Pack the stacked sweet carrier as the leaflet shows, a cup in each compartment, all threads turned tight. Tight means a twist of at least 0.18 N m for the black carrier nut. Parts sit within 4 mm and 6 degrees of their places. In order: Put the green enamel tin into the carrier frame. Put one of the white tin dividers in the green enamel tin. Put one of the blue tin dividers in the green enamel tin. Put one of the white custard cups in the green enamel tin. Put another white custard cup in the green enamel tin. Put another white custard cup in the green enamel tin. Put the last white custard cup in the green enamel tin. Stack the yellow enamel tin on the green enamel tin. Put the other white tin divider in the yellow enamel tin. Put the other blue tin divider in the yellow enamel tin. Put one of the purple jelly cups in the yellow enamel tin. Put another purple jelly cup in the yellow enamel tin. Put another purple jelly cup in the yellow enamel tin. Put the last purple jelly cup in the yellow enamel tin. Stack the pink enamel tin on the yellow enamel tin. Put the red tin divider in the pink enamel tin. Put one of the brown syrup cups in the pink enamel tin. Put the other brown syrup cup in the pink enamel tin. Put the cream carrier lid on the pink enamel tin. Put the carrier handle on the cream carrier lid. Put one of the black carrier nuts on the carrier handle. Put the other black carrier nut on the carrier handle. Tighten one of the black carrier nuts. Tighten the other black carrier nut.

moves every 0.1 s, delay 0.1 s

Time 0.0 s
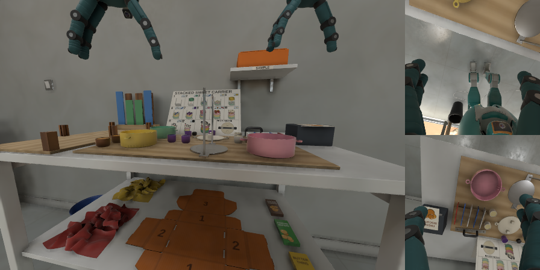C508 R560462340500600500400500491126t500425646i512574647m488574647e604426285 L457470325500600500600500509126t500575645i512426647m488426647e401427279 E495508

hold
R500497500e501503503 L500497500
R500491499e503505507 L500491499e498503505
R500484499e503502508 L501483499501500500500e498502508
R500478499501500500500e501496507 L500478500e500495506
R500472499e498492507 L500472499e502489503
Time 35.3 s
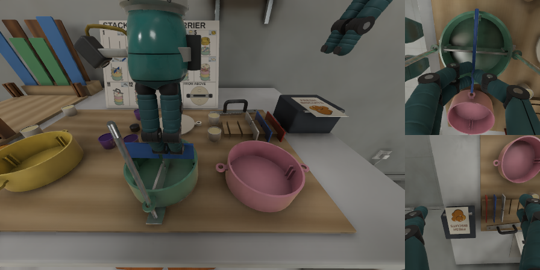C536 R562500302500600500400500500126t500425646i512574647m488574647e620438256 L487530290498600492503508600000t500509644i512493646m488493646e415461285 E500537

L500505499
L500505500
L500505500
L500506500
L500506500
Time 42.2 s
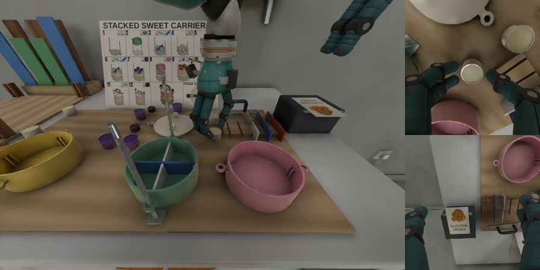C536 R562500302500600500400500500126t500425646i512574647m488574647e620439256 L506543320501600499571500571038t500528646i512473646m488473646e440470289 E500537

hold
L500500500
hold
Lt500495500i500504500m500504500
hold
Lt500494500i500504500m500504500
Lt500494500i500504500m500504500
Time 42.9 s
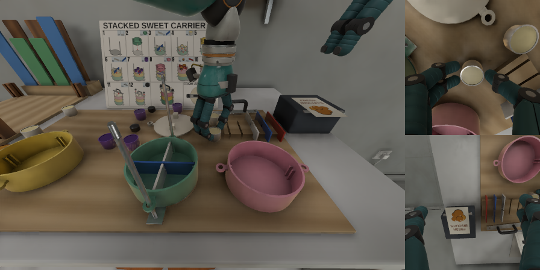C536 R562500302500600500400500500126t500425646i512574647m488574647e620439256 L506544320501600499570500571032t500525646i512475646m488475646e440471289 E500537

Lt500499499i500504500m500504500
Li500504500m500499500
Lt500498499i500499500m500501500
Lt500490498i500503499m500504499
Lt500485496i500507498m500510498
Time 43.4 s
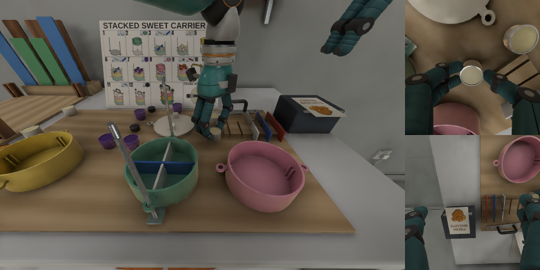C536 R562500302500600500400500500126t500425646i512574647m488574647e620439256 L506544320501600499570500571029t500524645i512479647m488476647e440471289 E500537

Li500509497m500510497
L500499500m500511497
L498490497i500510497
L496478493500502500500m500512497
L490467482501505500500
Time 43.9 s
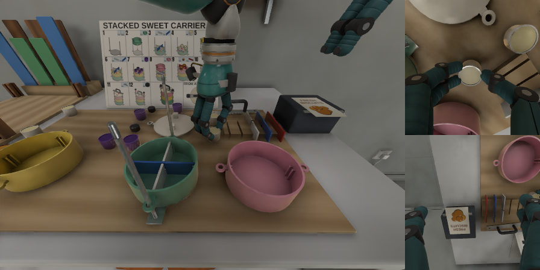C536 R562500302500600500400500500126t500425646i512574647m488574647e620438256 L505541319501600499571500571025t500520645i512479646m488476647e438468289 E500537

L484461471500507500500t500487495m500512496
L479459463500509500500t500486495i500510497
L477459459500510501500t500485494i500512496m500514495
L477460458499510501500t500484494
L478463460499510500500
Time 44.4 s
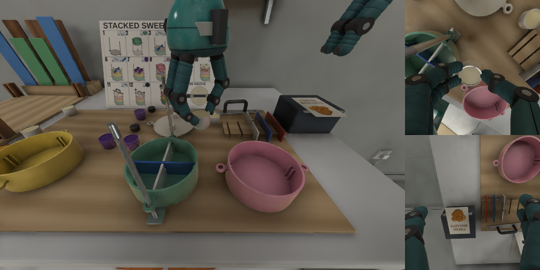C536 R562500302500600500400500500126t500425646i512574647m488574647e620439256 L497522303500600501580499560025t500520645i512479646m488477647e424457287 E500537

L481472466499508500500
L485484473499507500500
L490502481499505501500
L494519489500503501500
L497534495
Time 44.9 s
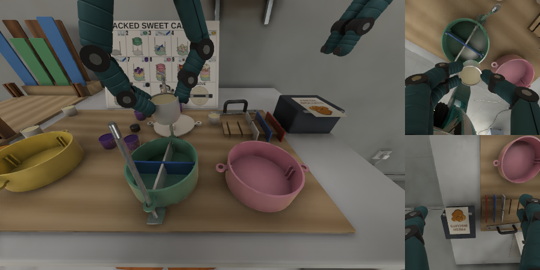C536 R562500302500600500400500500126t500425646i512574647m488574647e620439256 L488511287500600501588500548025t500520645i512479646m488477646e413450284 E500537

L499541498e500521502
L500536499499500500500
L500524500
L500512500
hold
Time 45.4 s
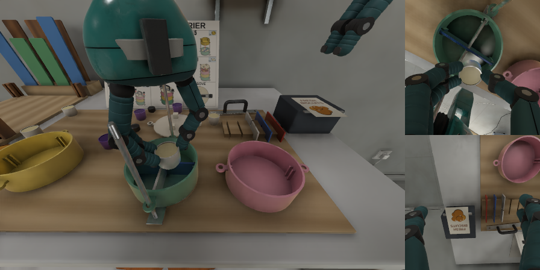C536 R562500302500600500400500500126t500425646i512574647m488574647e620439256 L487530285500600500588500547025t500520645i512479646m488477646e413460285 E500537

hold
hold
L502505497
L505510494500500499500
L504512495
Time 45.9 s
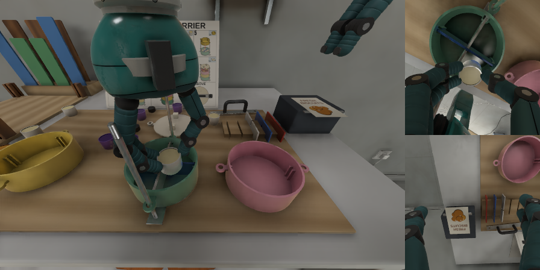C536 R562500302500600500400500500126t500425646i512574647m488574647e620439256 L488532284500600500588500547025t500520645i512479646m488477646e414462285 E500537

L501511498
L500510499
L500508500
L500505500
hold
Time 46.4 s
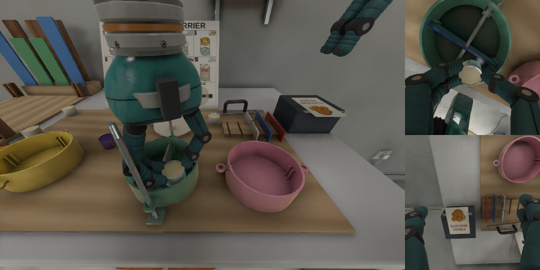C536 R562500302500600500400500500126t500425646i512574647m488574647e620439256 L488537283501600500588500547025t500520645i512479646m488477646e415465285 E500537

L500500500
hold
Lt500488496i500509497m500511497
Lt500496499i500503499m500504499
Lt500501500i500499500m500499500
Lt500502500i500498500m500498500
Lt500503500i500497500m500497500
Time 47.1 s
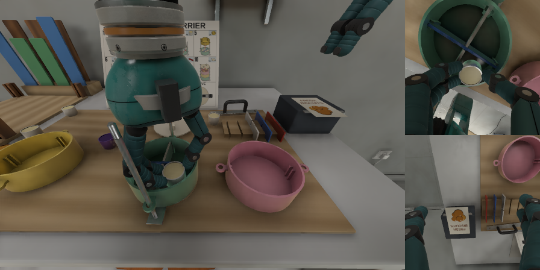C536 R562500302500600500400500500126t500425646i512574647m488574647e620439256 L488537283501600500588500547028t500522646i512478646m488475647e415465285 E500537

hold
Li500498500m500498500
Li500499500m500501500
L501499500i500501500
L501491500i500501500
L500481500
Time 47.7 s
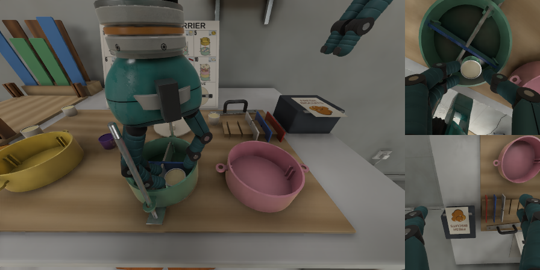C536 R562500302500600500400500500126t500425646i512574647m488574647e620439256 L488537283500600500588500547031t500524646i512475646m488474647e415465285 E500537

L500468500t500502500i500499500
L500457501
L500450501t500502500
L498450501
L492460505500503501500e492474494
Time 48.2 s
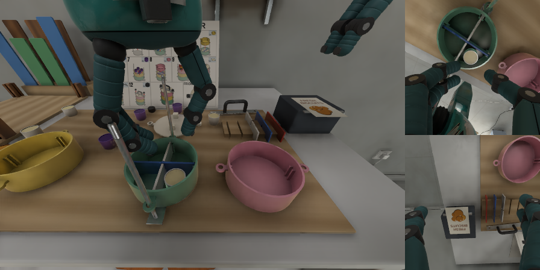C536 R562500302500600500400500500126t500425646i512574647m488574647e620439256 L488518284501600500588499547033t500526646i512475646m488475647e414454284 E500537

L484474511500506500500
L473490520500510500500
L462503527500513500500
L454511532500516501500
L451513534500518501500
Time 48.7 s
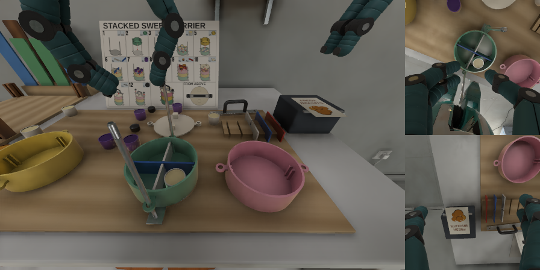C537 R560501301500600500400500500126t500425646i512574647m488574647e618440255 L475507291501600500594499534034t500526646i512475646m488475647e401449278 E500537

L450513534500519500500
L450513534500519500500
L450513534501519501500
L450514535501519501500
L450514535500519500500
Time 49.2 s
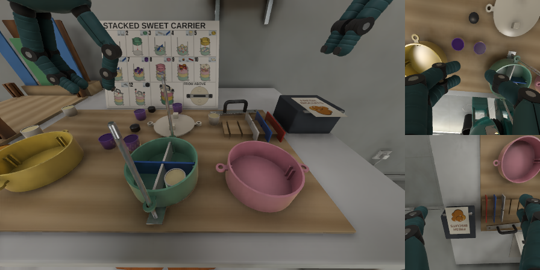C536 R562500302500600500400500500126t500425646i512574647m488574647e620439256 L450513310500600500600500501034t500526646i512475646m488475647e387454269 E500537

L450513534500518500500e491504492
L450513534501519501500e495503495
L450513534501519501500
L451513534501519500500
L450513534501519500500
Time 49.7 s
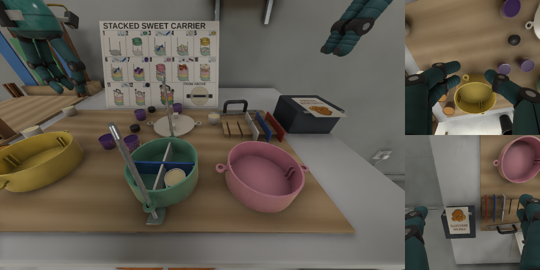C536 R562500302500600500400500500126t500425646i512574647m488574647e620439256 L422521329500600500594500467034t500526646i512475646m488475647e383457266 E500537

L450513535501519501500
L452513534500518501500
L459514529500516501500
L466514524501513501500
L476513517501510501500
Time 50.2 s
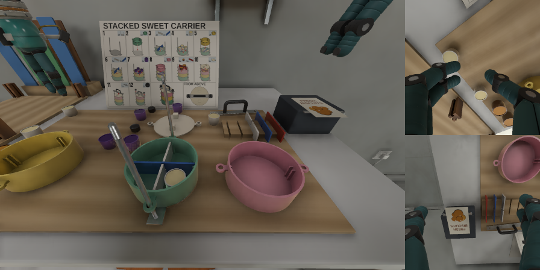C536 R562500302500600500400500500126t500425646i512574647m488574647e620439256 L394529348501600500577499436034t500526646i512475646m488475647e394465275 E500537

L485512511500507501500
L493508506
L498504503
L500500501501500500500
hold
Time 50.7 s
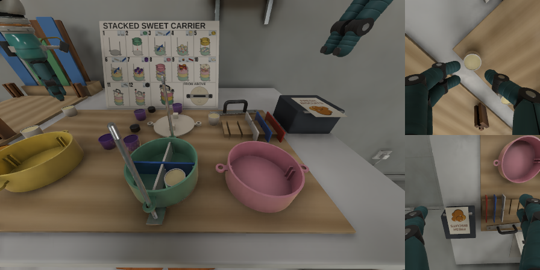C536 R562500302500600500400500500126t500425646i512574647m488574647e620439256 L388533352500600500571500430034t500526646i512475646m488475647e402468279 E500537

L500500500
hold
hold
L502507501t500502500i500498500m500498500
L504515501500501501500
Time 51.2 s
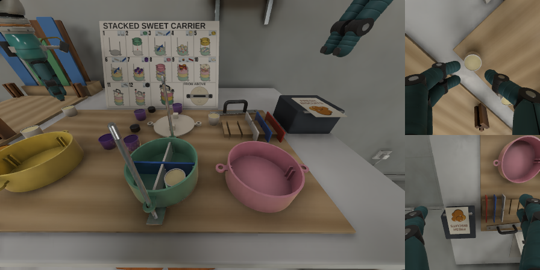C536 R562500302500600500400500500126t500425646i512574647m488574647e620439256 L388534352500600501571500430034t500526646i512475646m488475647e401468279 E500537

L503520501
L501520500
L500517500
L500513500
L500507500
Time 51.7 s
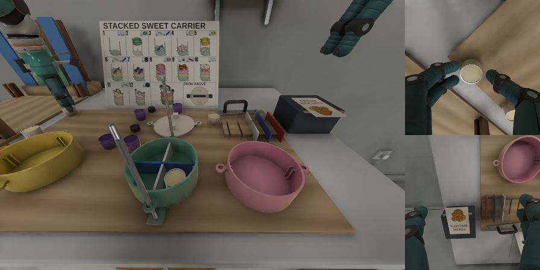C536 R562500302500600500400500500126t500425646i512574647m488574647e620439256 L389543353500600500571500429038t500528646i512473646m488473647e405473280 E500537

hold
L500500500
hold
Lt500495500i500504500m500504500
Lm500505500
Lt500494500i500504500m500505500
Lt500494500i500504500m500505500
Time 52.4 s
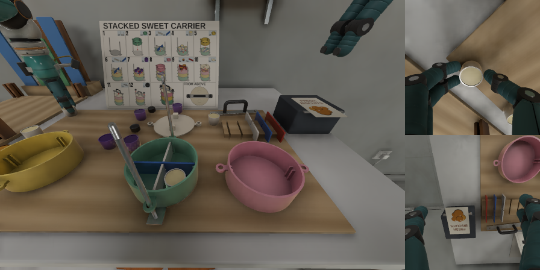C536 R562500302500600500400500500126t500425646i512574647m488574647e620439256 L389544353500600501571501429031t500524646i512476646m488476647e406474280 E500537

Lt500499500i500504501m500501500
Li500504500
Li500505500
Lt500495499i500502499m500503499
Lt500489497i500506498m500508498
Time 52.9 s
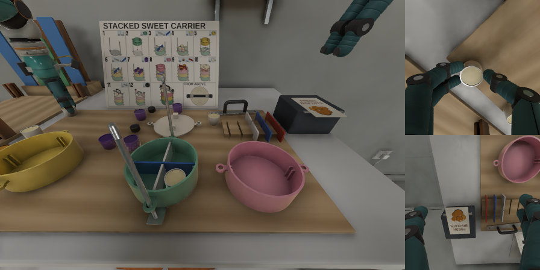C536 R562500302500600500400500500126t500425646i512574647m488574647e620439256 L389544353500600501571501429028t500524646i512480647m488476647e406474280 E500537

Lt500485495i500508497m500510497
L501499500t500487495m500510497
L504490498500502500500m500511497
L508481495500505500500t500488496i500509497
L516478489500510500500
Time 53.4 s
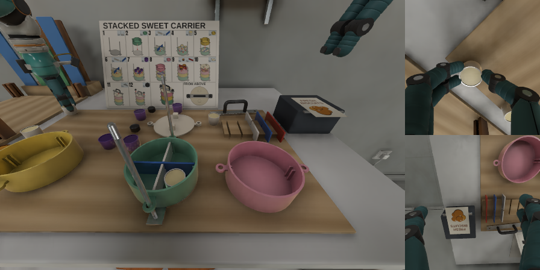C536 R562500302500600500400500500126t500425646i512574647m488574647e620439256 L390541352499600501569501428025t500521645i512480646m488477647e403473279 E500537

L525481484499515499500
L530482480499519499500
L539482475500523499500t500486495i500510497m500513496
L546480470500528500500t500484494i500512496m500514495
L550479467499530500500m500515495
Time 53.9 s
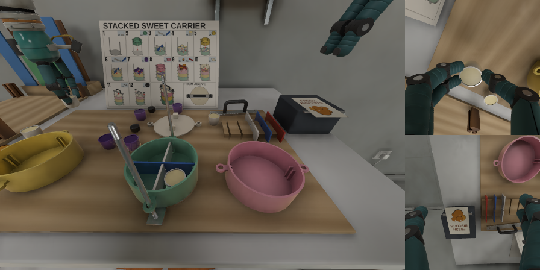C536 R562500302500600500400500500126t500425646i512574647m488574647e620439256 L407531341499600501541501409025t500521645i512480646m488477647e388465270 E500537

L552479467499531499500
L552479467499531499500i500512496
L552478466499531499500
L552478466499532499500
L552479467499532499500e510489508
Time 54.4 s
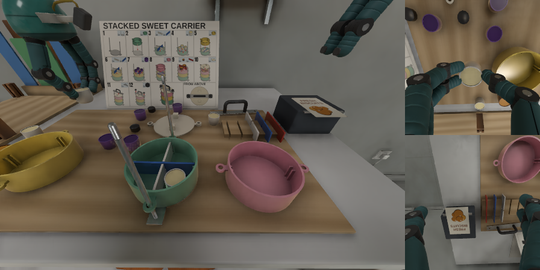C536 R562500302500600500400500500126t500425646i512574647m488574647e620439256 L434519323499600501483501401024t500521645i512481646m488477647e384458267 E500537

L552479467499531499500e514489512
L551479467499531500500e518490514
L550480467499531500500
L549480468499529499500
L544490471499526500500
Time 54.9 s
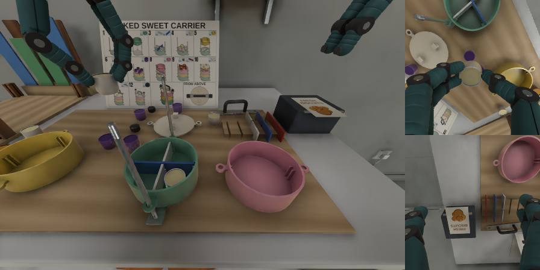C536 R562500302500600500400500500126t500425646i512574647m488574647e620438256 L464507303500600500427500431024t500521645i512481646m488477647e396452275 E500537

L536501476500522500500
L525518483500515499500
L516532489499509499500
L507542495499505500500
L502544499
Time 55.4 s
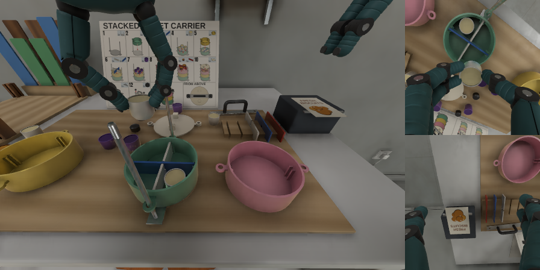C536 R562500302500600500400500500126t500425646i512574647m488574647e620439256 L477516294500600500412500452024t500521645i512481646m488477647e403457280 E500537

L500535500
L499523500
L500511500
hold
L500500500
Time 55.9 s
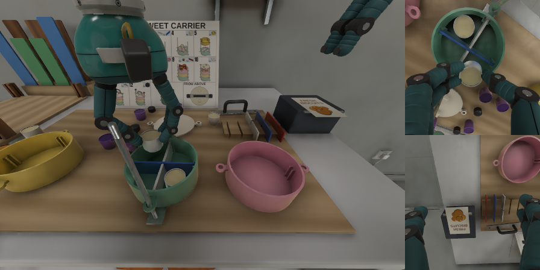C536 R562500302500600500400500500126t500425646i512574647m488574647e620439256 L477530294499600500412499453024t500521645i512481646m488477647e404466281 E500537

hold
L499501500
L497505503501500499500
L496510504
L497512503
L498511501
L499509500
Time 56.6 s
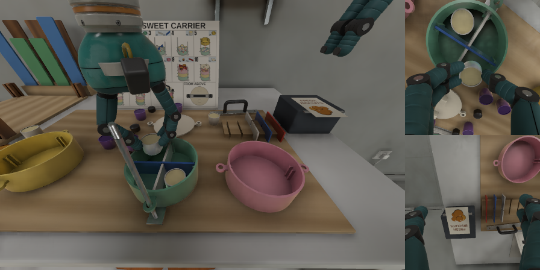C536 R562500302500600500400500500126t500425646i512574647m488574647e620439256 L476534296500600501412501453024t500521645i512481646m488477647e403469280 E500537

L500507500
L500504500
hold
L500500500
hold
Lt500488496i500509497m500510497
Lt500497499i500503499m500503499
Lt500501500i500499500m500499500
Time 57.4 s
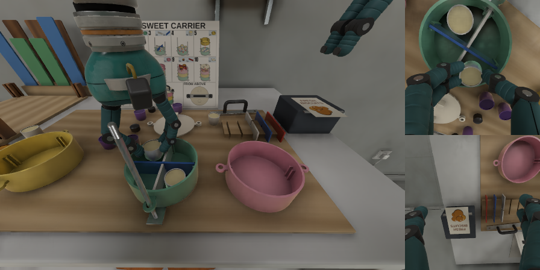C536 R562500302500600500400500500126t500425646i512574647m488574647e620439256 L475537296500600501412501453025t500521645i512481646m488477647e403470280 E500537

Lt500502500i500498500m500498500
Lt500503500i500496500m500497500
Lm500497500
Lt500502500
Lt500502500m500501500
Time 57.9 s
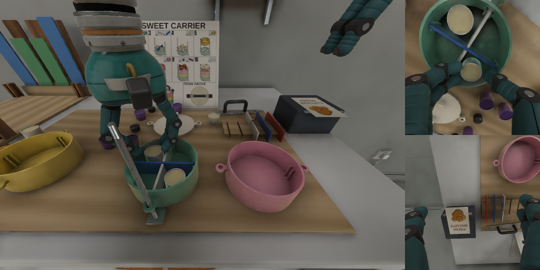C536 R562500302500600500400500500126t500425646i512574647m488574647e620439256 L475537296500600501412501453032t500524646i512477646m488474647e403470280 E500537

L500498500
L500491500
L500481500i500499500
L500469500e499479501
L500458501
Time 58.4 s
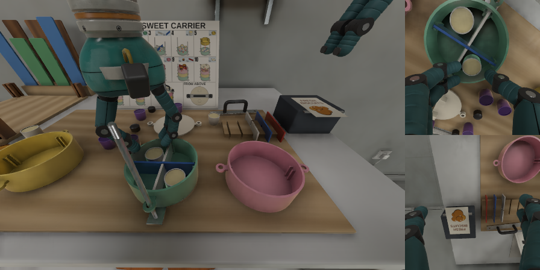C536 R562500302500600500400500500126t500425646i512574647m488574647e620439256 L476533296500600501412501453033t500526646i512476647m488475647e403467280 E500537

L501449501i500499500
L502448501500498500500
L508456505500494500500
L516468509499490500500
L525484515499484500500
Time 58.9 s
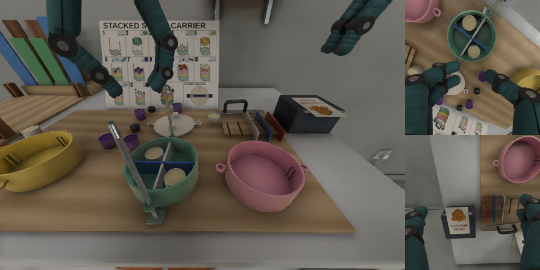C536 R562500302500600500400500500126t500425646i512574647m488574647e620438256 L477507297501600501414501449034t500526646i512475647m488475647e404453280 E500537

L531499521500478501500
L535515527500473501500
L537525533500469500500
L533531538501468500500
L528533541501468500500
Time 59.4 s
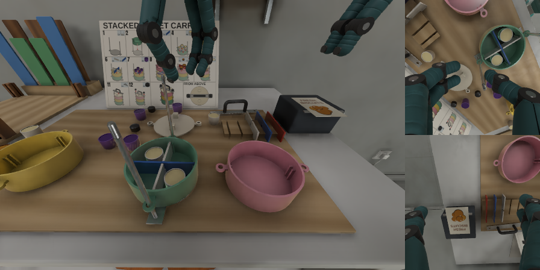C536 R562500302500600500400500500126t500425646i512574647m488574647e620439256 L494509309500600500444500417034t500526646i512475647m488475647e423454287 E500537

L523534544501469499500
L518533545501471500500
L513530540501475500500
L508527532501480500500
L504523522502487500500
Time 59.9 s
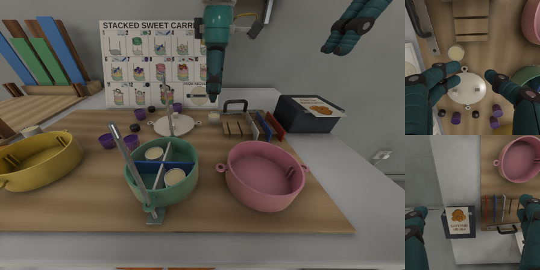C536 R562500302500600500400500500126t500425646i512574647m488574647e620438256 L506527334499600499499499400034t500526646i512475647m488475647e449465289 E500537

L501517513501493500500
L500509506501497499500
L500503502
hold
hold
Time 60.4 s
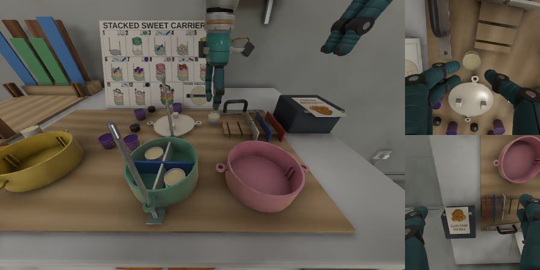C536 R562500302500600500400500500126t500425646i512574647m488574647e620438256 L507533339500600500509500400034t500526646i512475647m488475647e453468288 E500537

L500507500t500502500i500498500m500498500
L499515500
L499520499
L500520500
L500517500
